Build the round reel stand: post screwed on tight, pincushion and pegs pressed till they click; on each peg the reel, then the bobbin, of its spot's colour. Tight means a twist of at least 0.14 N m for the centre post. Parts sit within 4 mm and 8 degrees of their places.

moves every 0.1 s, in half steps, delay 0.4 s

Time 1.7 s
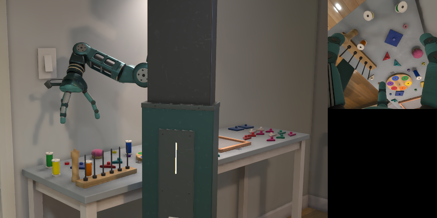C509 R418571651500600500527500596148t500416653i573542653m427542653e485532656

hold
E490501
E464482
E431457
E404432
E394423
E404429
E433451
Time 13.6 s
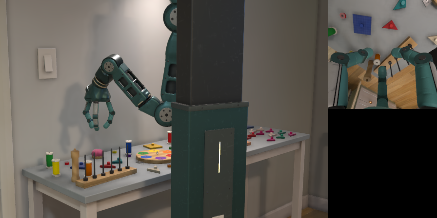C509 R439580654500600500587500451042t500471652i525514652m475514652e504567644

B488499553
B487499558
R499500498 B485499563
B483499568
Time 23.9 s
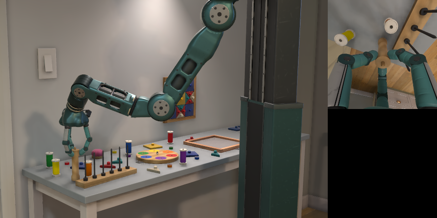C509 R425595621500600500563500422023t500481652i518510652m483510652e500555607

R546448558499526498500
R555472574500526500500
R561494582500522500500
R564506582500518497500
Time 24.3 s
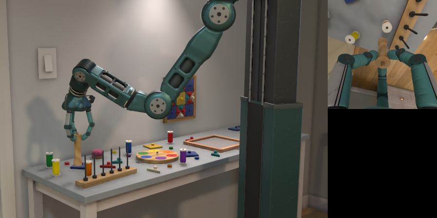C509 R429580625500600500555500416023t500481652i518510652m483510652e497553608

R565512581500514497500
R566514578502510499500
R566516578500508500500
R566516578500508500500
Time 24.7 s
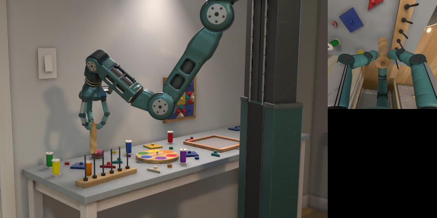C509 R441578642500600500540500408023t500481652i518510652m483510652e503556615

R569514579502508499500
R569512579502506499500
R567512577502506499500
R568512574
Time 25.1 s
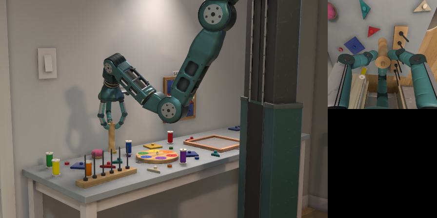C509 R456581659500600499533499406023t500481652i517510652m483510652e512560621

R571512575500504500500
R569512576501504502500
R569512576502504499500
R567510570502504499500
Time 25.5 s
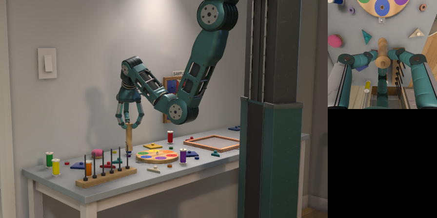C509 R471584676500600500529500404023t500481652i517510652m483510652e520561625

R559508561
R549508551500502500500
R533508536
R520506520502502499500
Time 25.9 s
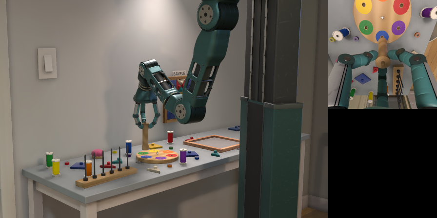C509 R486586692500600500526500403023t500481652i517510652m483510652e525562630

R509504509
hold
hold
hold
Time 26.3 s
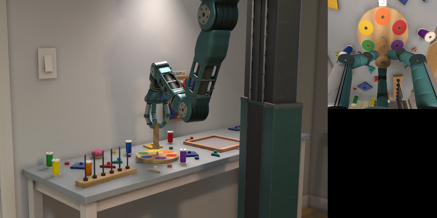C509 R493588701500600499525500403023t500481652i517510652m483510652e528561634

R502508499
R502516499498500501500
R502518499
R500514500
R500512500
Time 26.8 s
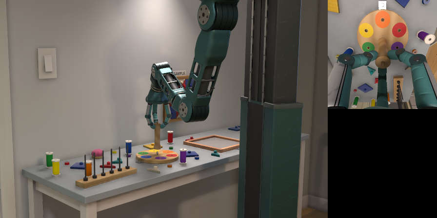C509 R494588701500600500525500403023t500481652i517510652m483510652e528561633

R500512500
R499508498
R500506500
R500506500500500500500
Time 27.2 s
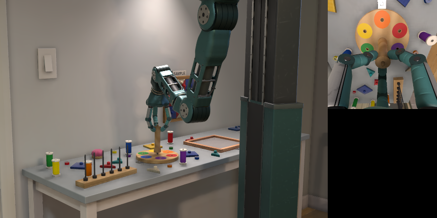C509 R494592701500600499525499403023t500481652i517510652m483510652e529562632

hold
hold
R500504500500500500500i480488488m520488488
R500502500500506500500
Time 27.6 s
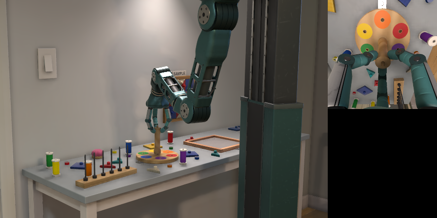C509 R494593701500600500525500403023t500481652i517510652m483510652e529562632

R500502500500542500500
R500502500500580500500
R500502500500598500500
R500502500499600498500t500512494i484491491m516491491
R500502500499602498500t500504499i494497498m506497498
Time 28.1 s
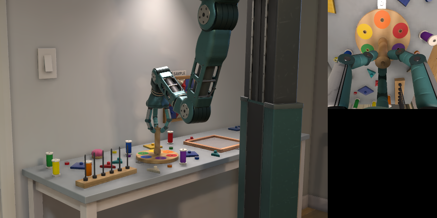C509 R494593701499600500512500401023t500481652i517510651m483510652e528562632

R500502500499596498500t500499500i501500500m499500500
R498502501499566498500t500499500
Rt500498500i501501500m499501500
R500502500500466500500t500498500i501501500m498501500
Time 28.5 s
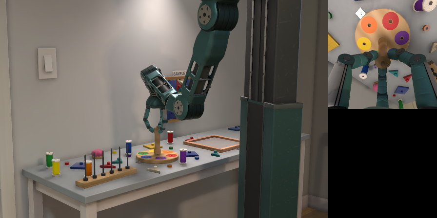C509 R494593701499600500442499418024t500481652i518510652m482510652e521558637

R499500498500414500500t500495500i503502500m496502500
R500500497500392500500t500495500i504502500
R502500499501390502500t500503500i498499500m502499500
R503500500501390502500i493496500m507496500
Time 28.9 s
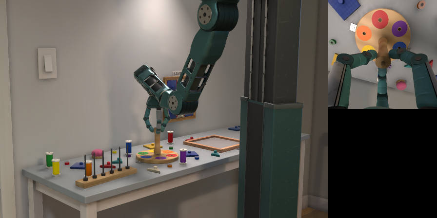C509 R494593701500600500428499430029t500478652i520512652m481511652e519557639

R501500502503404500500i496497500m504498500
R500500500502478499500t500504498i495497497m505497497
R500500500500560500500t500509495i487493492m513492492
R500500500500600500500t500516492i480488488m521488487
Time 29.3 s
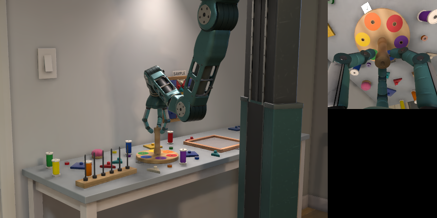C509 R494593701500600499502499400029t500478652i520512652m480511652e527561633

R500498500500606500500t500510496i487493494m514492493
R500498500500606500500t500502500i496498499m504498499
R498498501500600500500t500498501i501501501m499501501
R498498501500568500500t500498500i502501500m498501500
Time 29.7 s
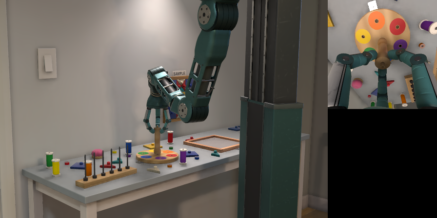C509 R494593701500600500480500402024t500481651i518510651m482510651e526561633

R498498501500530500500t500497500i502501500m498501500
R500500500499484498500t500497500i502501500m497502500
R500500500499450498500t500494500i505503500m495503500
R502500499500436500500t500489500i510506500m490506500
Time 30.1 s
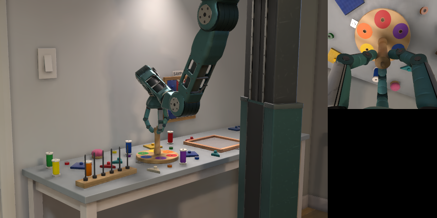C509 R494593701499600500423500437028t500478652i520511652m481511652e519556640

R502500499500434500500t500484500i514508500m486508500
R502500499500434500500
R499498496501440502500
R494492475501462502500
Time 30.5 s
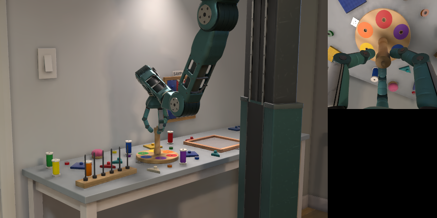C509 R494593701500600500442500418041t500471652i525514652m475514652e521558637

R492486454
R504490458
R517496473
R521500478t500504500m500500501
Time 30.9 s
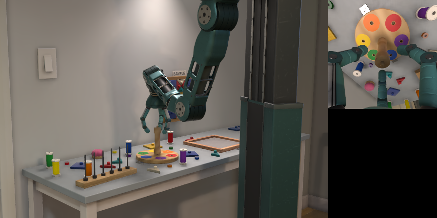C509 R494592699500600500480500402065t500459652i536521652m464520652e526561632

R513500474t500507500
R497500468
R482502468t500507499
R468502476t500507499
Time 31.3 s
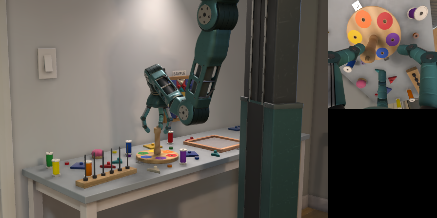C509 R496591692499600501480500402070t500454653i536521652m464521652e528563627

R460500489t500505499
R460500506t500501500
R471502518t500498500
R484500529t500496501
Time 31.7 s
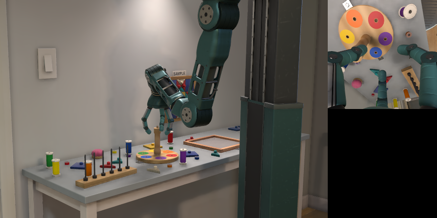C509 R494591686500600500479500402064t500462652i536521652m464521653e529564624

R494500533t500495501
R506500533t500493501
R519500526t500491501
R529500516t500492501
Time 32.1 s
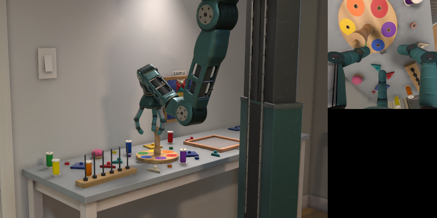C509 R487591689500600500480500402062t500465651i536521652m464521653e525562628

R536500506t500494501
R526500499
Rt500501500
R502502499t500503500
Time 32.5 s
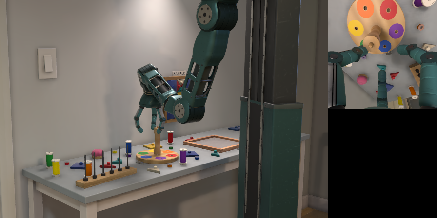C509 R489591694499600500481500402068t500456652i536521652m464521653e525561630

R500502500t500504500
R503500498t500505499
R513500491t500505499
R521502485t500506499
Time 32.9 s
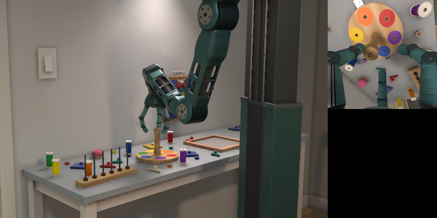C509 R493591694499600500480500402070t500453653i536521652m464521653e526562630

R519502479t500507499
R510500473t500508499
R497500468t500508499
R481500467t500508499
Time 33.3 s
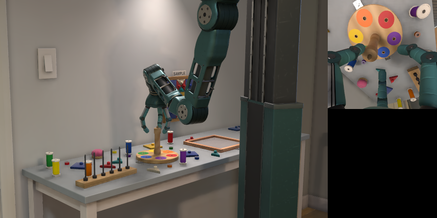C509 R495591693500600500480500402069t500454653i536521652m464521653e528563628

R468500476
R462500488
R463500504
R471500518t500497500
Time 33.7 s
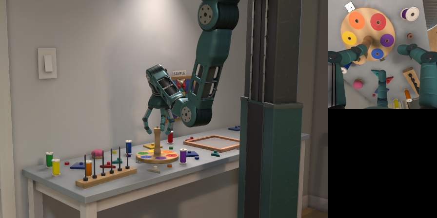C509 R496591687500600500479500402065t500461652i536521652m464521653e529564625

R482498530t500495501
R494500533t500493501
R508500531t500492501
R519500526t500491501
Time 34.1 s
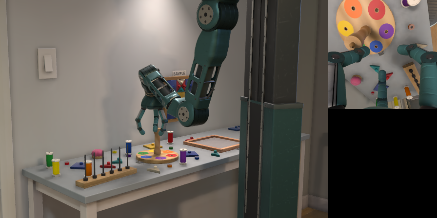C509 R488591687500600500480500402062t500465651i536521652m464521653e526563626

R529500516t500492501
R538500505t500495501
R537500493
R530500484t500502500
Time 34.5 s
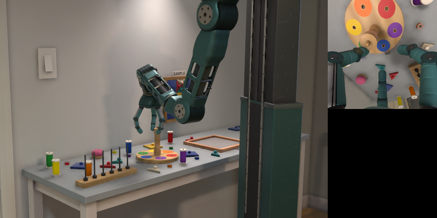C509 R488591693499600500481500402066t500459652i536521652m464521653e524561630

R519502479t500503500
R510502476t500505500
R496500471t500506500
R483500470t500507499
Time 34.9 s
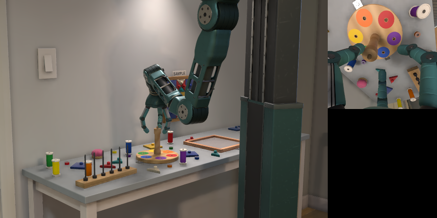C509 R495591693499600500480500402070t500453653i536521652m464521653e528563628

R470500475t500508499
R459500487t500507499
R457500506
R467500519t500499500
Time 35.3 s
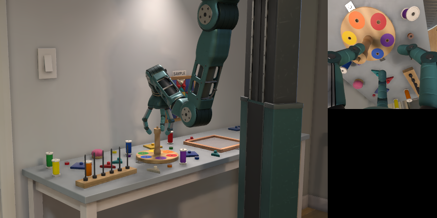C509 R496591688500600500479500402069t500455653i536521652m464521653e529564625

R480500531t500497500
R493500535t500496501
R508500531t500494501
R517500524t500492501
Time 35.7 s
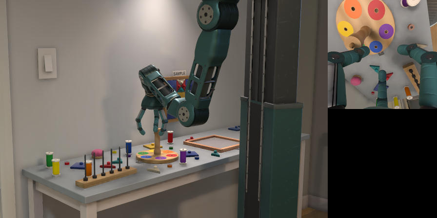C509 R488592687500600500480500402063t500464652i536521652m464521653e526563626

R528500515t500493501
R535500507t500495501
R526500499
Rt500501500
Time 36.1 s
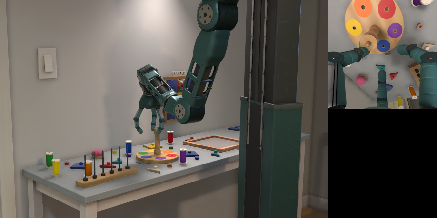C509 R488591693499600500481500402065t500461652i536521652m464521653e524561630

Rt500503500
hold
R502502499t500505499
R513500493t500506499
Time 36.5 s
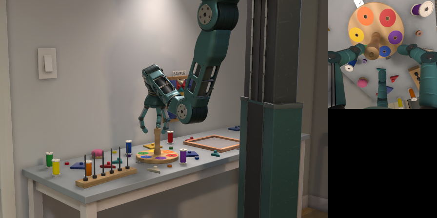C509 R493591694499600500480500402069t500454653i536521652m464521653e526562630

R523500484t500506499
R520500476t500507499
R510500473
R495500469t500508499
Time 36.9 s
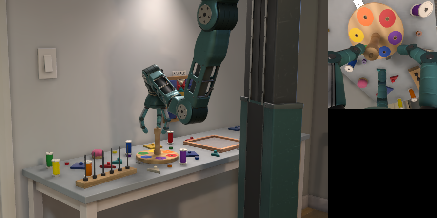C509 R494591694500600500480500402069t500455653i536521652m464521653e527562629

R481500467t500508499
R468500476t500506499
R461500491t500503499
R465500506t500500499
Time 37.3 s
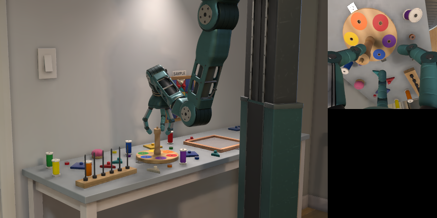C509 R497592689500600500480500402067t500458653i536521652m464521653e529564625

R473500517t500497500
R483500527t500495501
R492498533t500494502
R506500533t500492502
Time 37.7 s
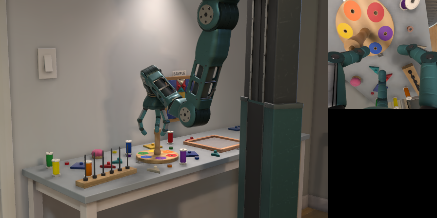C509 R490592686500600500480500402062t500465651i536521652m464521653e527563625

R519500526t500491502
R528500515t500492501
R535502507
R526506513500496500500
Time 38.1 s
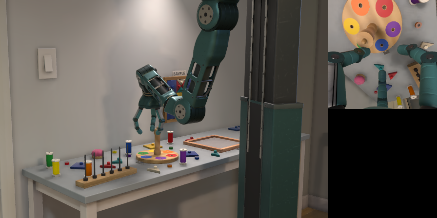C509 R487592692500600500480500402064t500462652i536521652m464521653e524562630

R515508521500492500500t500499500i498499501m503498500
R507510530500488500500t500500499i493496500m508495499
R504512529500478500500t500501499i490494500m511494499
R504506519500446500500t500501500i489494500m511494500
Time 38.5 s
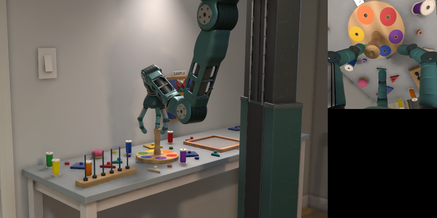C509 R492592695499600500481500402069t500454653i536521652m464521653e526562630

R502500506502426499500i490494500m510494500
R502498499503484500500i489494500m510494500
R500500497500560500500i489494500m510494500
R499500498500598500500t500507499i495497498m505497498
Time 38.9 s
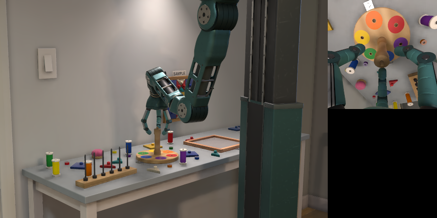C509 R494594701500600499504499400055t500455652i527516653m474515652e528562632

R498500504500606500500t500513498i492495494m510494494
R500502503500608500500t500517496i485491489m516491489
R501498504502602499500t500515495i482489488m519489488
R502496503500570497500
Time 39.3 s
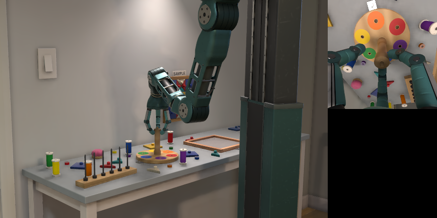C509 R494594700500600500480499402040t500456653i518510653m482511653e526561633

Rt500503499i484491490m516491490
R503496505500468500500t500496502i488493494m512493493
R505496504500418500500t500492503i493496496m507496496
R505494504503394500500
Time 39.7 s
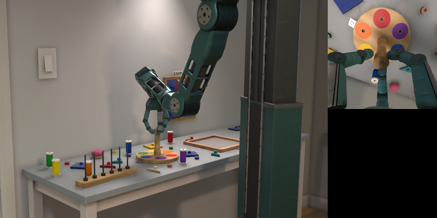C509 R493595700499600500423500436025t500475648i516509650m484509651e519557639

R503496505503388500500t500497501i491495496m508495496
R503496505501386502500t500505498i485491492m514492492
R502496506501402502500t500508497i483490490m517490490
R502496506503478500500t500512497i479488489m521488489
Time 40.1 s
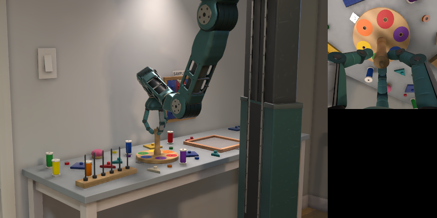C509 R494595700500600499460499408030t500468650i517510651m484509650e524560635

R500496507503558500500t500508498
R497496507503596500500m521488488
R499496508502606499500t500503499i485491492m517490491
R500498507502608499500t500501499i495497497m506497497
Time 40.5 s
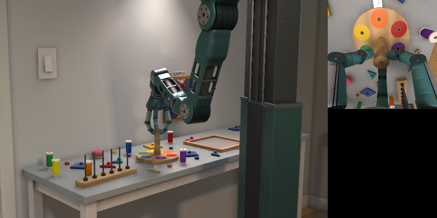C509 R494595700500600499515499401024t500475648i515509650m484509650e529562631

R503496508502602499500t500500499i500500499m500500499
R503496508502570499500t500500499m500500499
Rt500501500m501499499
R502498503500468500500i497498499
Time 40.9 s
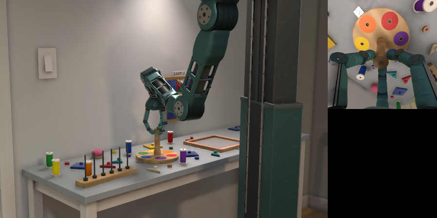C509 R494594700499600499444499417025t500475648i516509651m484509651e522559636

R503500500500416500500t500502501
R503500500500392500500t500503500i495497498
R503498500500388500500t500494504i501500500m498501501
R501498502503388500500t500494503i498499499m502499500
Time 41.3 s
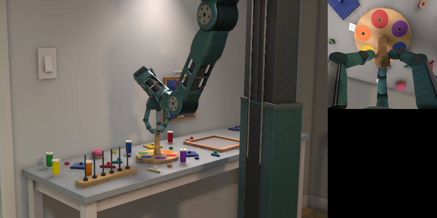C509 R494594701499600500428500430028t500476648i519511652m482510651e520557639

R502500503503402500500t500502500i489494495m511494495
R501500502501476502500t500513495i480489489m519489489
R501500502501558502500t500515494i479488488m521488487
R500498503500598500500t500510496
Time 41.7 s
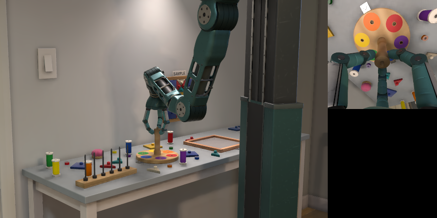C509 R494594700500600499501499400031t500473651i519511652m481511652e527562632

R500498503500606500500t500506498i485491492m516491492
R500498503502608499500t500502499i495497498m506497498
R500498503502600499500t500499500i501500500m499500500
R500498503499570498500t500498500m499501500
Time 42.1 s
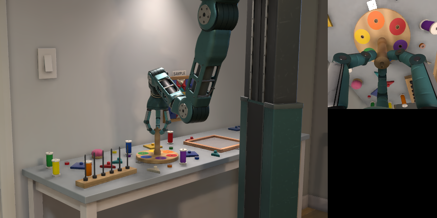C509 R494594700499600499480499402023t500479649i517510651m483510651e526561633

R500498503499536498500i500500499
hold
Rt500501500
R500500500500500500500t500502500
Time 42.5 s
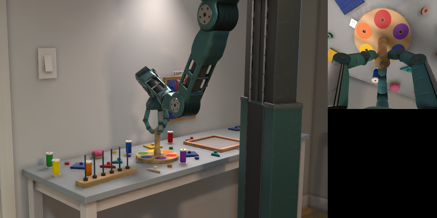C509 R494594701499600501426500433027t500478649i518511651m482511652e520558638

R500500500t500502500
R500500500500494500500t500502500i497498499
R500500500500454500500
R500500500500412500500
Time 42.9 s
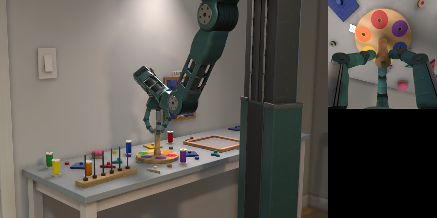C509 R494594701500600500419500441028t500478649i520511651m481511652e518556640

R502500499500394500500
R502500499500390500500t500494503i501501501m501500501
R500500500500388500500i502501501m503498501
R501500502501404502500t500496502m499500500
R501500502501480502500t500506498i492495497m507496496
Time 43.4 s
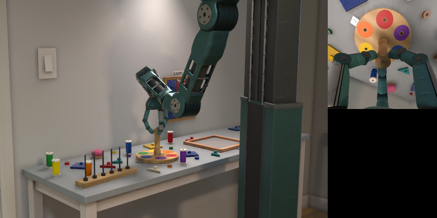C509 R494594701500600500452500412027t500479650i519511651m481511652e524560635

R502500499500560500500t500514495i483490492m516491491
R500500497500598500500t500517493i478488488m522487487
R500500500500606500500
R498498501499606498500t500507497i487492493m515492492
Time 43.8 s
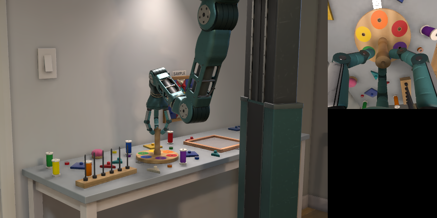C509 R494594701500600500520500402032t500474652i521512652m481511653e529562632

R498498501499600498500t500499500i498499498m503498498
R498498501500570500500t500493502i505503501m495503501
Rt500492502i506504501m493504501
R500498500499466498500t500493502i506503501m493504501
